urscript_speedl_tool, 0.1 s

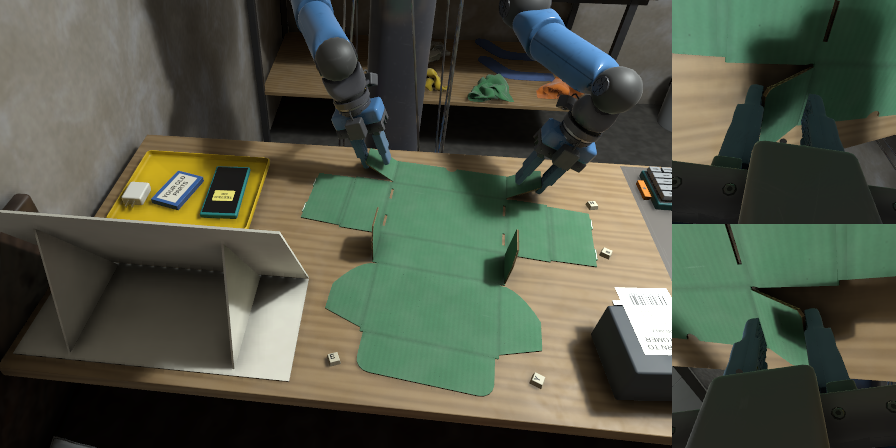R 79 646 850, 36 93 -8, -90 37 22, 34. L 377 645 776, -36 93 9, -90 -37 22, 34. Base. Camera 683, 0 70 71, 100 0 0

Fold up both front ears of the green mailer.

speedl(in_tool([-0.001, -0.076, -0.043, 0.00, 0.00, 0.00]), a=5) # right
rq_move(163) # right
speedl(in_tool([-0.003, 0.080, -0.031, 0.00, 0.00, 0.00]), a=5) # left
rq_move(163) # left
set_base([0.000, 0.000, 0.00])
